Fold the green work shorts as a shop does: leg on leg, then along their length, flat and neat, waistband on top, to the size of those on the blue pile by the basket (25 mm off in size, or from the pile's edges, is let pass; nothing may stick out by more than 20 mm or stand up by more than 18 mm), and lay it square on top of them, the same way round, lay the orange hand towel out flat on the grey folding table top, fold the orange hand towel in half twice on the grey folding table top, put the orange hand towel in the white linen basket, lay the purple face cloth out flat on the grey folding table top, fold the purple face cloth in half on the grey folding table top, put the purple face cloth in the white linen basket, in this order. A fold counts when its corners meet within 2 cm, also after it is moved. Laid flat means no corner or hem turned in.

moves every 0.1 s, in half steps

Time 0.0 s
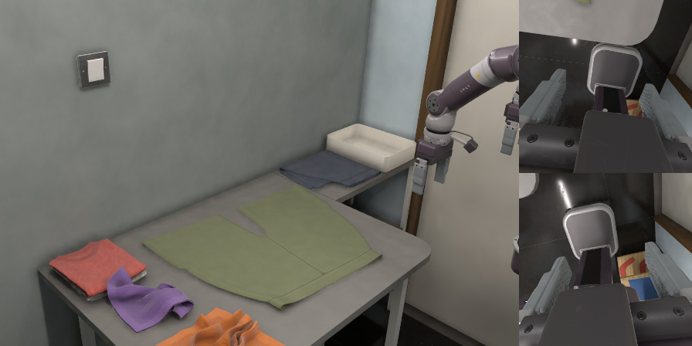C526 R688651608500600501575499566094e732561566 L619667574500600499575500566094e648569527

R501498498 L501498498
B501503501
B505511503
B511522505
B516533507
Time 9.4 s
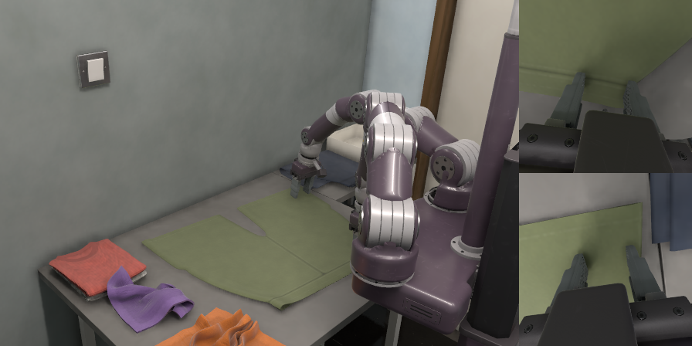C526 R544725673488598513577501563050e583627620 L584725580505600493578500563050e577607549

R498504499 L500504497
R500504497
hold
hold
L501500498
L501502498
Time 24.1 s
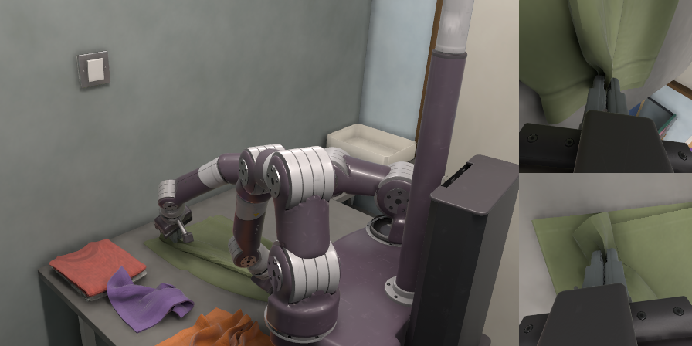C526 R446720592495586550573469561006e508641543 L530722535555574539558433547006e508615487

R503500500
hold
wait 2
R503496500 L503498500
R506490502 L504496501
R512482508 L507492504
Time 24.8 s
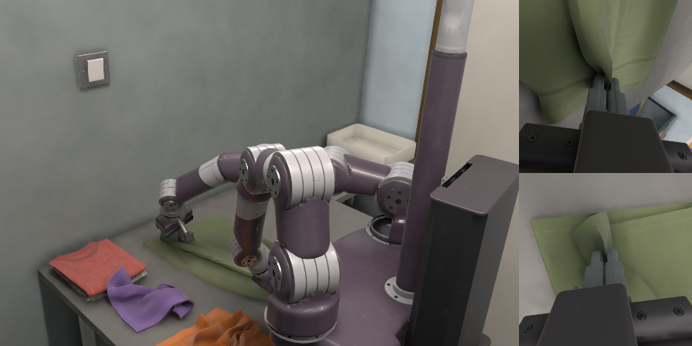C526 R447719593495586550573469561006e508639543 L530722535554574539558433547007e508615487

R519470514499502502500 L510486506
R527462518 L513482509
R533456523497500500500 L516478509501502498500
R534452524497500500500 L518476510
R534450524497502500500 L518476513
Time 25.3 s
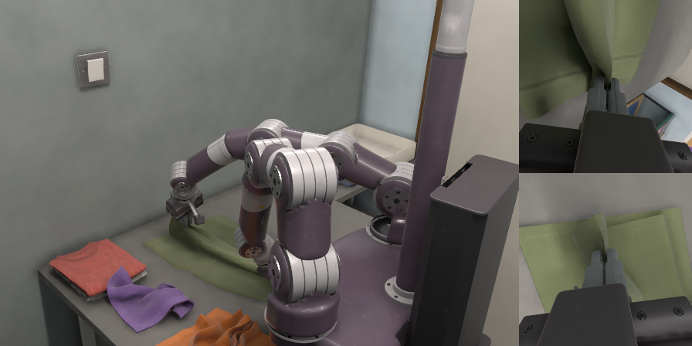C526 R454709599494587549574471561006e512625547 L534717538555574539558433546006e511612487

R536450526497502500500 L518476513
R536452526497500500500 L519476511498502499500
R537452527497500500500 L519476511
R536452526496502502500 L519476511
R536452526 L518476513
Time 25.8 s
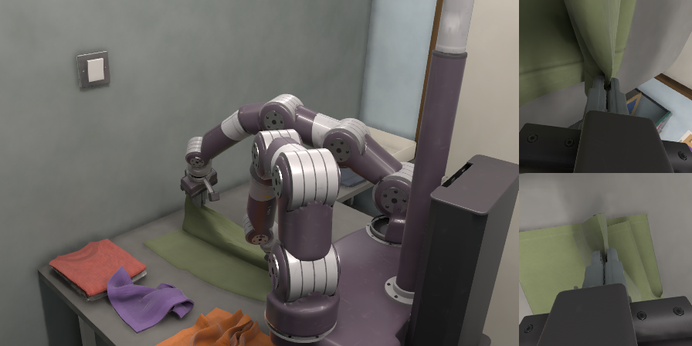C526 R464696606494589546575474561006e519611551 L538711542556574538558433546006e514608487

R536452526497500500500 L518476513
R536452526496500499500 L519476514500502497500
R536452529497502500500 L521478513
R536454529496502502500 L521478513
R536456526 L521476513
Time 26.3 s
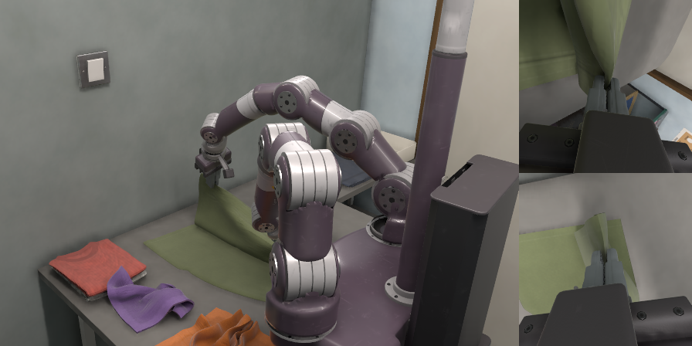C526 R473684614493590543575477562006e527601554 L544705546557574537558433546006e517604488

R537454527497500500500 L519474514498502499500
R537454527497500500500 L519476514
R536456526496502502500 L521478515
R533460526 L521478513
R530462523499500502500 L518480510500502497500
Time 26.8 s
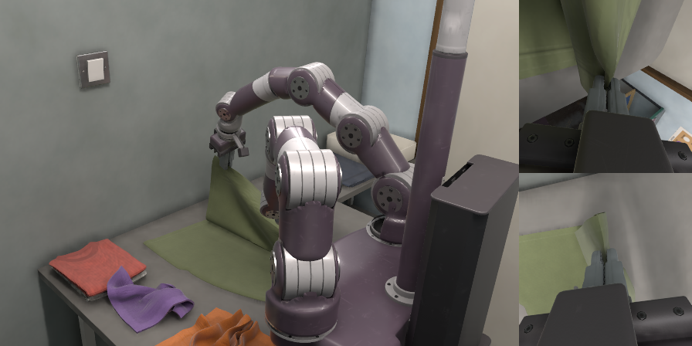C526 R483673622492591540576479562006e535593557 L549699550557574536558433546006e520601488

R524470515499500502500 L515484507
R516478512 L509488505
R509488505 L504492501500500500500
R503494500498500499500
hold
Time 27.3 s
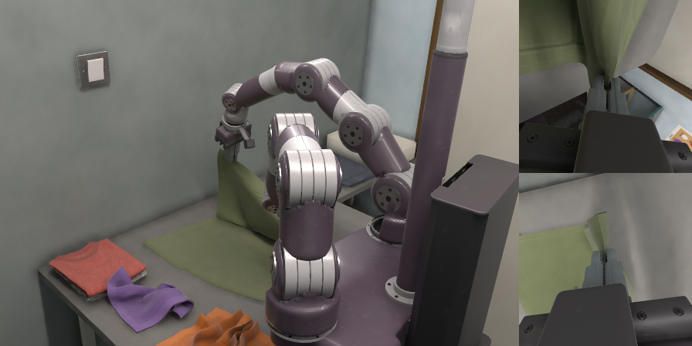C526 R486670624492592538576481562006e538591558 L550697551558574535558433546006e520600489

hold
hold
hold
hold
hold
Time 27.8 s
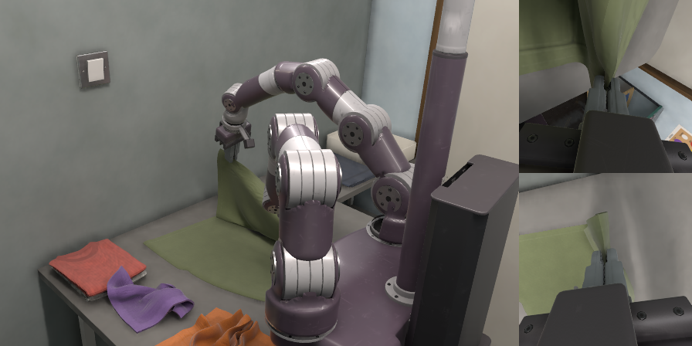C526 R486670624492592538576480562006e538591559 L550697551558574535558433546006e520600489

hold
hold
hold
hold
R495502493 L498500496
R491508489501500498500 L494504492
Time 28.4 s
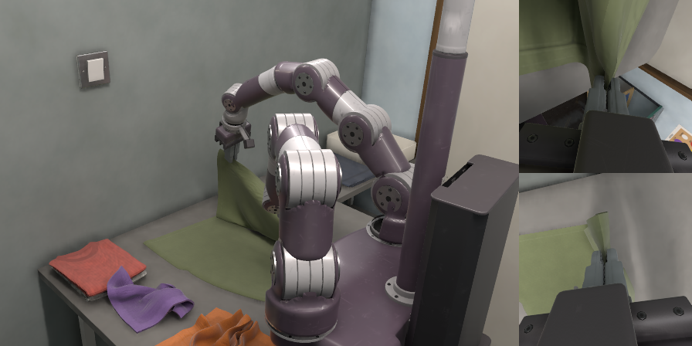C526 R485670624492592538576480562006e537592558 L550698551558574535558433546006e520600489

R486514485 L491508489502498501500
R482518482503500500500 L486510488
R479522479504500498500 L486512485502498501500
R478526476 L486514485
R476528476501500498500 L488514487
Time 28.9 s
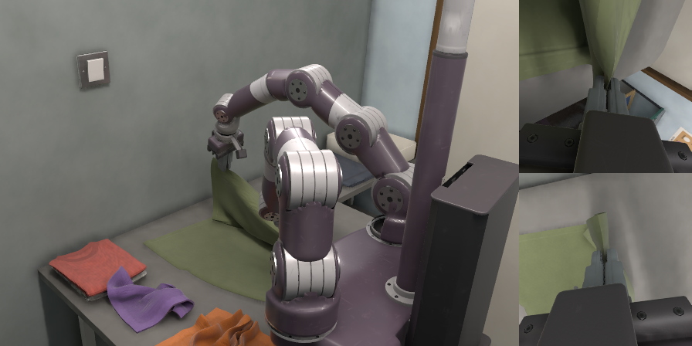C526 R480676620494591540575478562006e533595557 L547701549557574536558433546006e519601488

R476526476501500498500 L488514487502500501500
R476528476 L488514487
R477526478503500500500 L488514487
R477528478504498498500 L488512487
R476528479 L488512487500498500500
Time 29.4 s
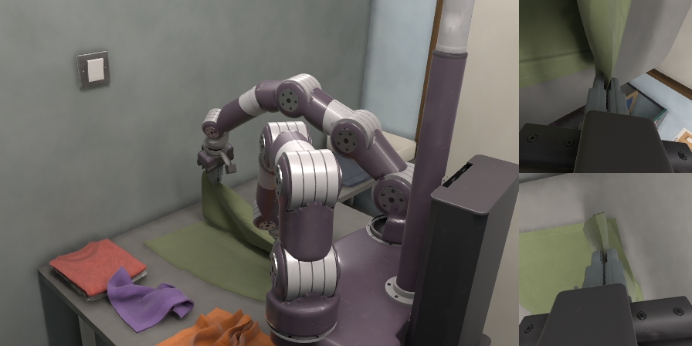C526 R473684614495591542575476562006e527600555 L543705546557574537558433546006e517604487

R476528479504500501500 L488512490
R479528479504500501500 L489512491502500501500
R482528482 L492512491
R482524484 L494510492
R486516488503498500500 L495506493
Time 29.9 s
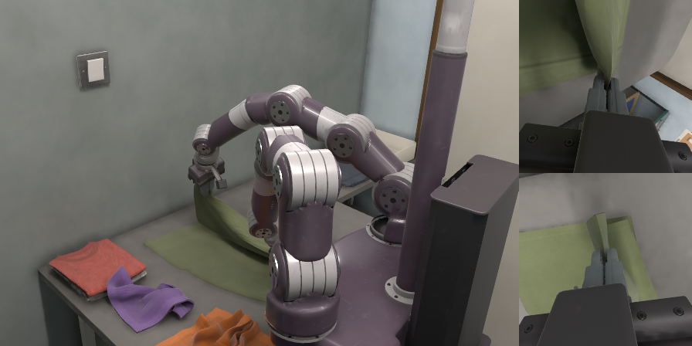C526 R467692610495590544575474561006e522607553 L541708544556574538558433546006e515606487

R491512489 L497504495
R495504493502500501500
R500500497
R501498498
hold
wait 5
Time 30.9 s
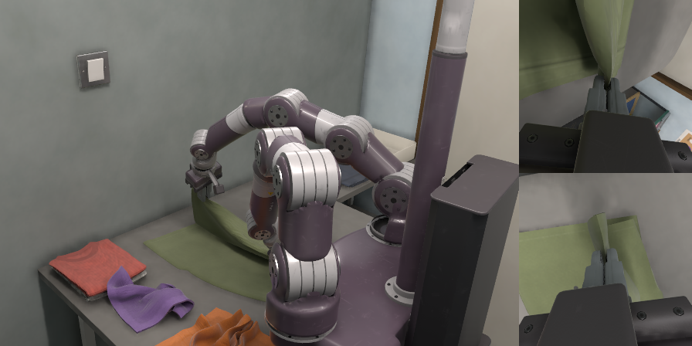C526 R466694608494589545575474561006e521608552 L540709543556574538558433546006e515606487

R497502495 L498502496
R492508491 L495504493
R488516487501500498500 L492508491
R483520483504500498500 L489510488502498501500
R477524480 L488512487
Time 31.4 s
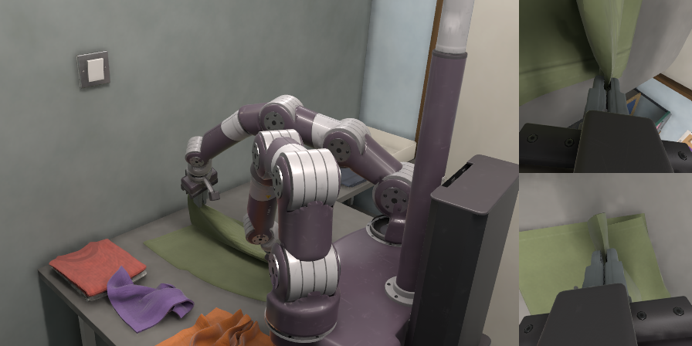C526 R463698606495589546574472561006e519612551 L538711541555574538558433546006e514607487

R477528478503500500500 L488512487
R476530479503498500500 L486514488
R476530479503498500500 L486514488
R476528479503500500500 L488514487
R477528478 L488514487
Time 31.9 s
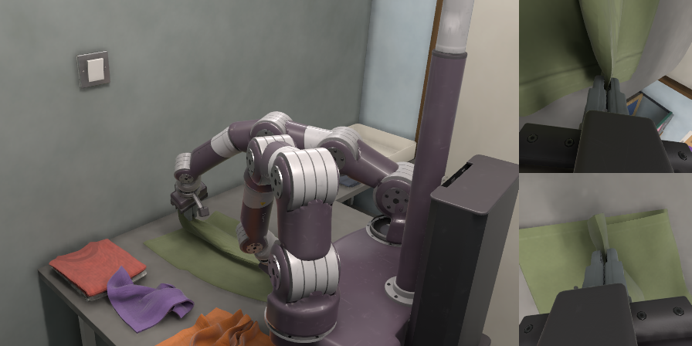C526 R456707600496588548574470560006e514621548 L534715538555574538558433546006e511610486

R477530478503498500500 L489514488502498501500
R476530479 L489516488
R476528479 L489516488
R477528480502500501500 L489514491
R479528482503500500500 L491514492
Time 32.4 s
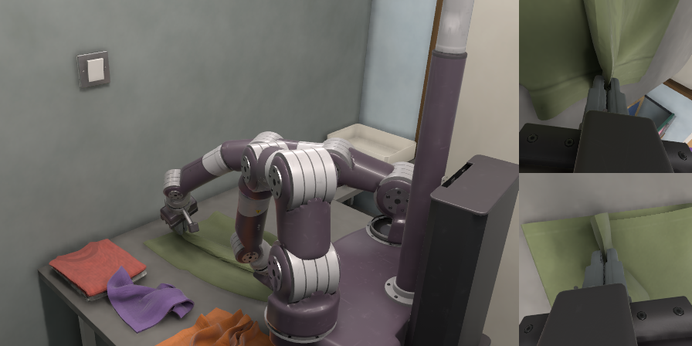C526 R449715595496587549574469560006e510632545 L531720536555574539558433546006e509613486

R482524484 L492512491
R486520488502498501500 L494508492
R489512491 L497506495
R495504493
R500500497502500501500
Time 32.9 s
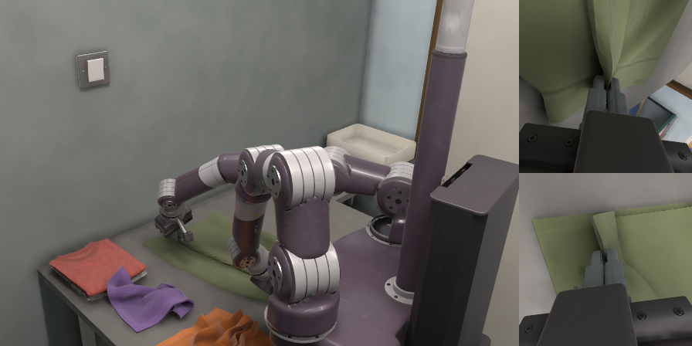C526 R446719592496587550573469561006e508641543 L530722534555574539558433546006e508615486

hold
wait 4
R503498500 L503498500
hold
hold
hold
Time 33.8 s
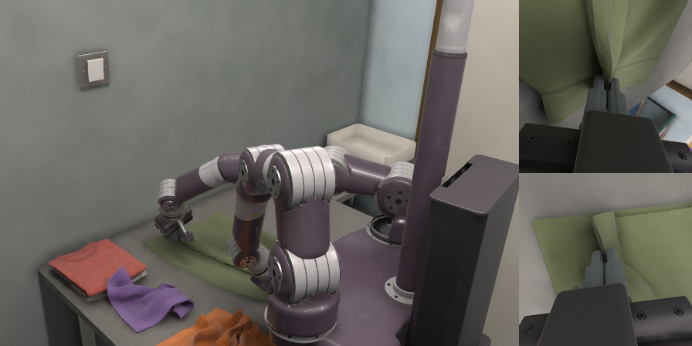C526 R446719593495586550573469560006e508640543 L530722535555574539558433546006e508615486

R498496496500500500515 L501492498500500500515
R495492490500500500534 L500484497500500500534
R490488487 L498480496
R486486483 L497482495
R481488479499500502500 L492484491
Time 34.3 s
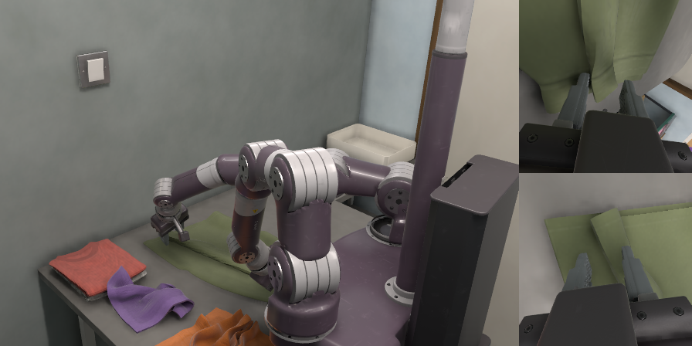C526 R444717589495586550573469560040e508641541 L529718534555574540558433546040e508612485

R477490475498500506503 L485488487500502500503
R474490472496500510500 L476492479
R474492472495498512500 L470494474
R475492473494498513500 L468494470
R478494473494500513500 L468496470
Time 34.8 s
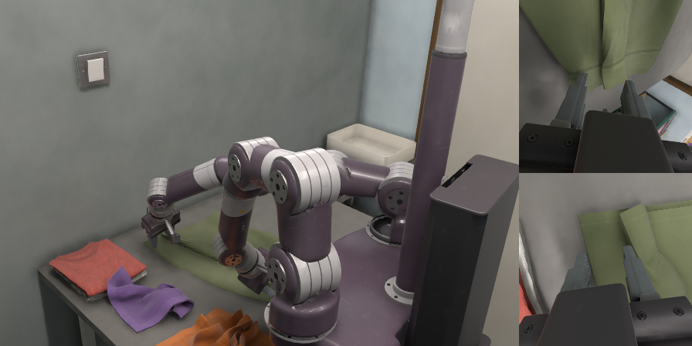C526 R437716582487588546575479562043e507641538 L521716528555574539558432546043e504610481

R481496479495500512500 L473498476
R486498485498500509503 L480500480
R494498492498498506500 L491500489
L498498496
R503496500500500500500
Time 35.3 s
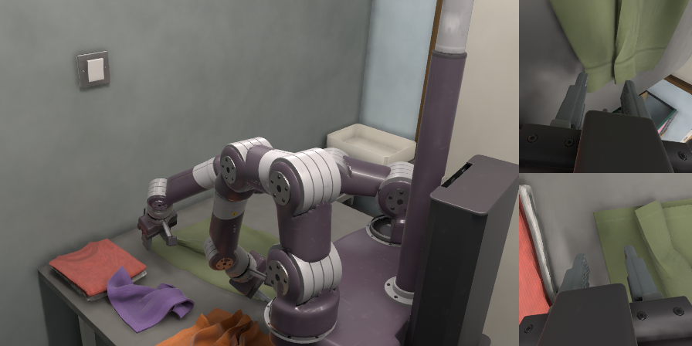C526 R434716580482588544576484563046e507640537 L518716524555574539558432546043e500609479

hold
hold
hold
R514492502497500500495 L503492505496500505497
R523484507496502502487 L504482511495500509490
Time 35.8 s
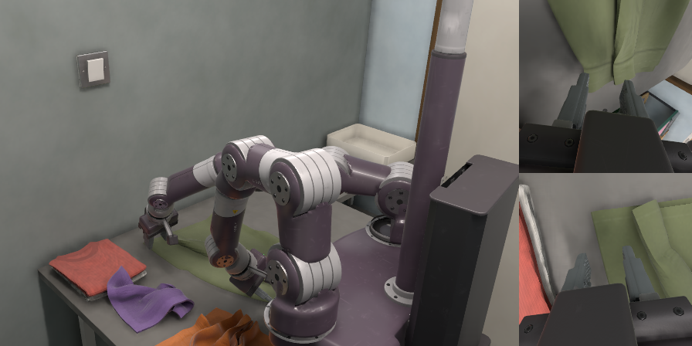C526 R435715580482588544576485563033e507638537 L517715525553576538559435547033e501608479

R535474512493504502500 L508474518493500515500
R545472515490504502491 L509470523490500521491
R555472519487504502500 L512472529488502524500
R560476523486504501492 L517476533486504522492
R563484522486506501500 L520484538485504524500
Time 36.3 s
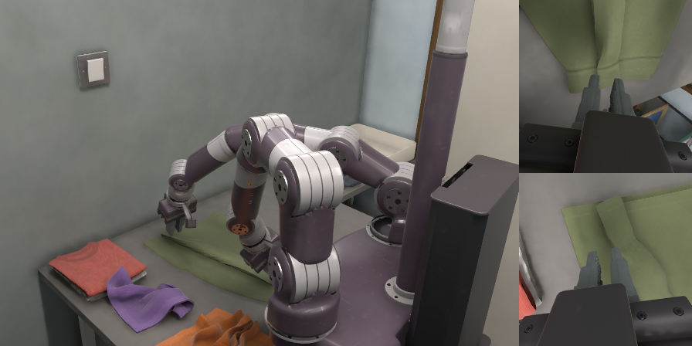C526 R448709585481592535579493561016e513620543 L520709532538588528571453552016e509598482

R565494522486506501494 L523494544486504525493
R570500523485508503500 L529500549488504526500
R571502525483508501496 L534504553486504525500
R567506523484508500500 L535510554486504525500
R560510520487506500500 L532512549489504522500
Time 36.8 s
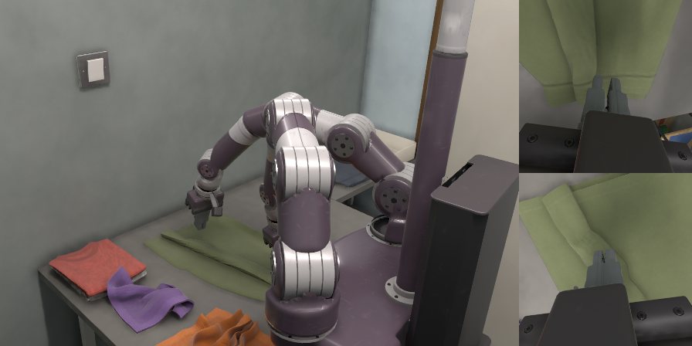C526 R465710592482596523582502557002e521610551 L528711546517598514582478553009e520596498

R536506510 L521506528494502513500
R513500500497502500500e503496505 L506500508499500504503e510512498
Re495496503 L500496497500500500503e499512483
R500498497500500500495e495496503 L500498497500500500491e500516482
R512506505500500500500e500502506 L506510508495500506500e510522506
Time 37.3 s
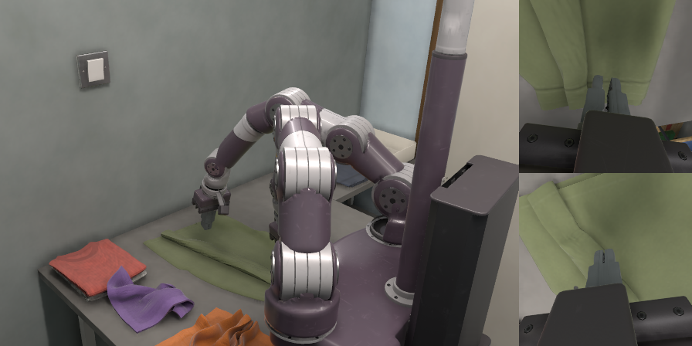C526 R468711593482596521583504556000e523608554 L530711549513599511583483553009e523599499

R525522508e502506507 L513526516488502514500e521534528
R526534509 L511540520488504516500
R519542506 L510548516491502513500
R511542502 L505546507494502510500
R506532500 L502536501496502507500
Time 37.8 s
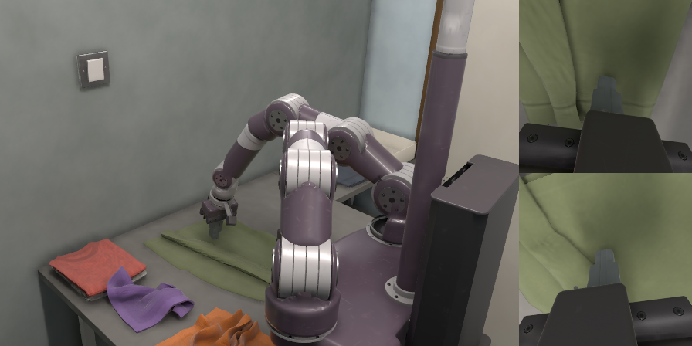C526 R473721595482596521583504555000e522613557 L532722553501600501586499552000e528610508

R503516497 L501520498497500503500
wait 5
L500498497
R500498497
hold
L500498497
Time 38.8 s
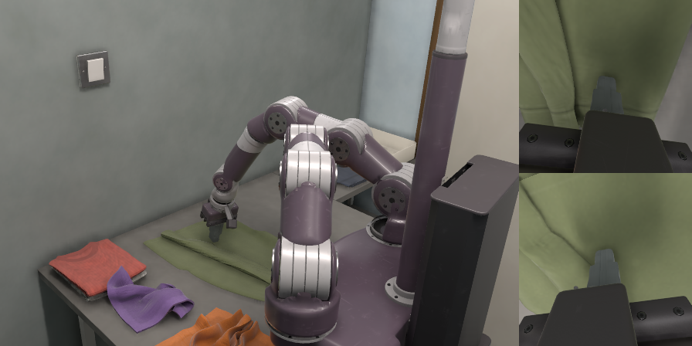C526 R473722595482596521583504556000e522614558 L532724553500600500585500552000e529613509

hold
R500496497
R497496495 L497498495
R494498492 L492498491
R489498488 L488498487
R486498485 L486498483
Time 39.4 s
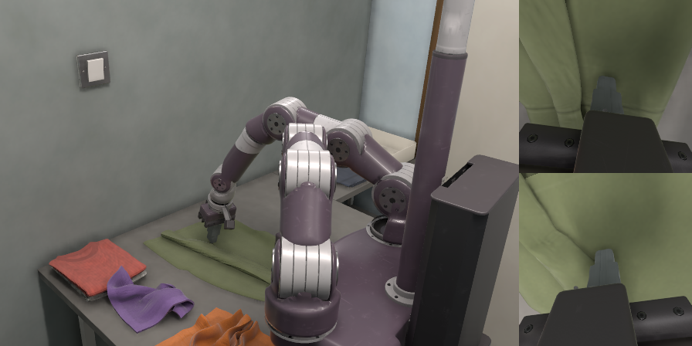C526 R472722594482596521583504555000e521615557 L530724551501600500585500552000e528612508

R484498481499500502500 L483498480
R481498479 L479498479
R480496480500500503500 L479498479
R480498480 L480498477
R481498479 L480498477
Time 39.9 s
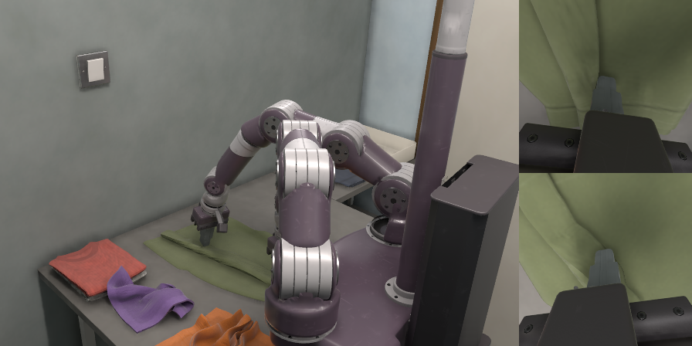C526 R467722589480596520583505555000e519616554 L525724546501600500585499552000e525609506

R483498477 L479498479
R483498480499500502500 L478500476
R480498480 L480498477
R480498480500500503500 L480498477
R483498480 L479498479
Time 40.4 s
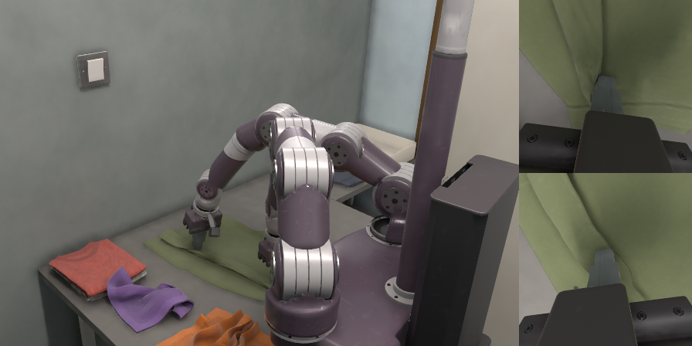C526 R462722584479596520583506555000e517617551 L519724540501600500585499552000e521607504

R484498481 L481500479
R485498484 L482498482
R488498487499500502500 L486498485
R491498489 L491500489
R495498493 L495500493
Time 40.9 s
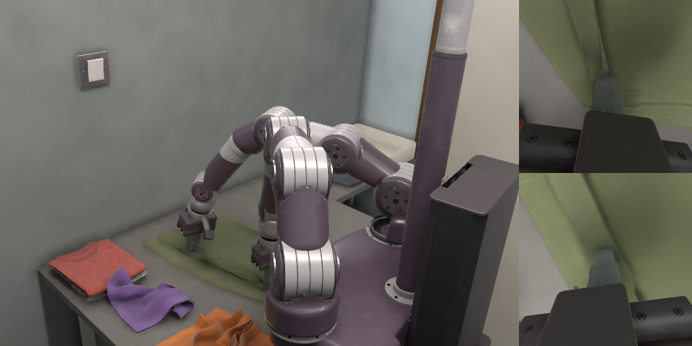C526 R458722580479596519583507555000e515618548 L515724536501600500585499552000e519606502

hold
hold
L501498498
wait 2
R501494498 L498498496
R501490498 L494498492
R501486498 L490500487
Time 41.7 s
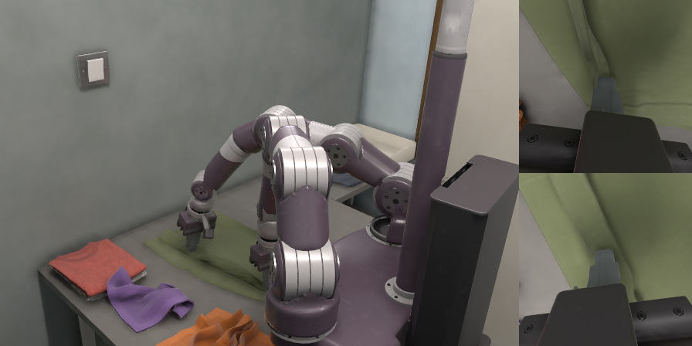C526 R458721580478596519583507555000e515617548 L514724535501600500585500552000e518606502

R501484498 L486500483
R501482498 L484498481
R503480497 L483498480
R503480497 L482500482
R506480500 L482500482
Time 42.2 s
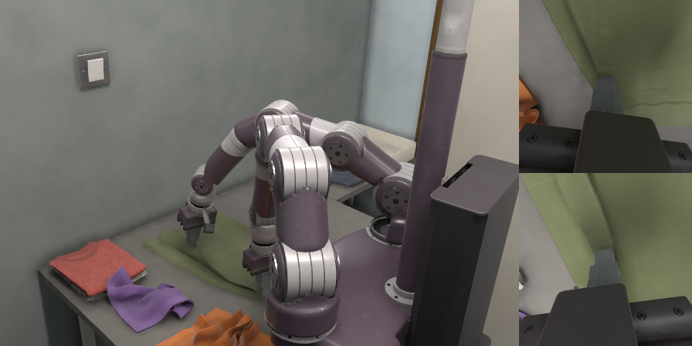C526 R458717580478596519583508555000e516614548 L509724531501600500585499552000e515604500

R511478502 L480498480
R520478504498500499500 L483498480
R524480505497500497500e507486504 L483500483e490500487
R528486508495500496500e513486509 L485500484500500503500
R526490509497500497500e513490509 L485498484e495500496
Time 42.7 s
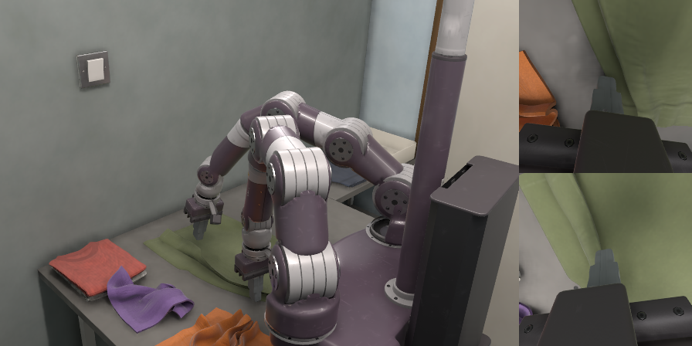C526 R464712582480596517583507555000e520609549 L505724526500600500585500552000e512604497

R526494507497500497500 L486496485e488494495
R526498504 L486494485e490496494
R526500504498500496500 L488492487e489492491
R524502505 L489492488e491492492
R523502504498500499500 L492490491e492494493
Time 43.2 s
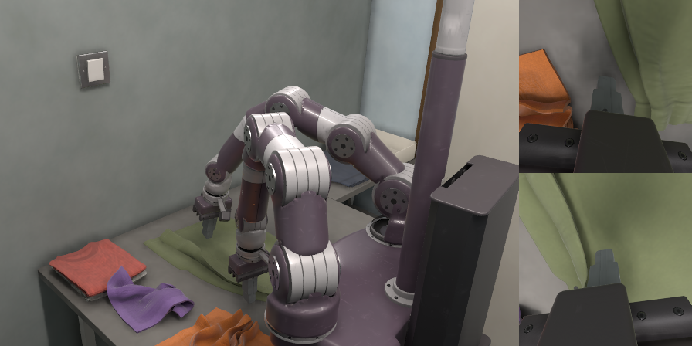C526 R470712584482597516583506555000e522606551 L501723523500600500585500552000e510602495

R519504503 L495492493e495496496
R514502502498500499500 L497494495e495498496
Le498500499
hold
hold
R502506494 L501492498
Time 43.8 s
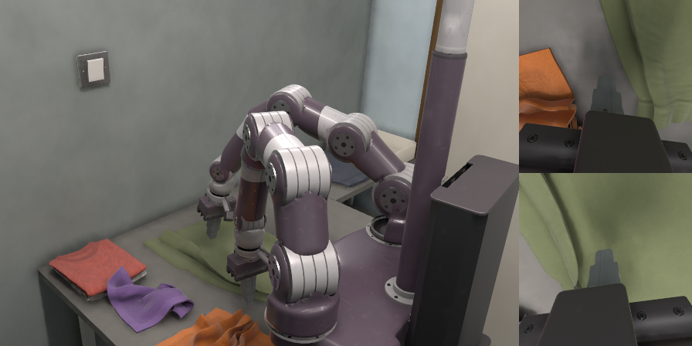C526 R473713585483597515583506555000e523606552 L500722523500600500585500552000e509601494

R505512491 L501486496
R507518485500500503500 L502480491
R507522482 L504478490
R504524480500500503500 L505474488
R501526480 L505472488
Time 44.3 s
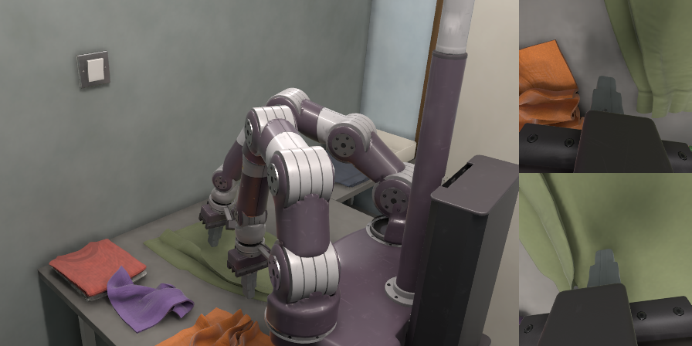C526 R474719581481597514583508555000e522608552 L501717521500600500585500552000e510597491

R497520482 L505472488
R493514483502500501500 L506474490
R489506482 L508476491
R485502484 L508476491
R478500486 L508476491
